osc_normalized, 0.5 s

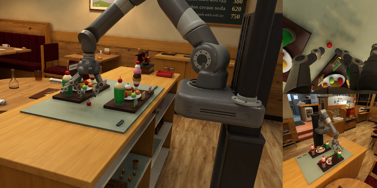R 618 -149 79, 0 0 -100, 90 43 0, 32, tips 0 -29 176, 30 125 157, 0 27 178, -30 125 157. Base. Camera 127 943 444, 19 -94 -29, -97 -21 7

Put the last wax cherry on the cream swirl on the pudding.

[-0.004, 0.005, -0.144, 0.000, -0.001, -0.014, 0.58, 0.000, 0.000, 0.000, 0.000, 0.000, 0.000, 0.000, 0.000, 0.000, 0.000, 0.000, 0.000, 0.000, 0.000, 0.000]
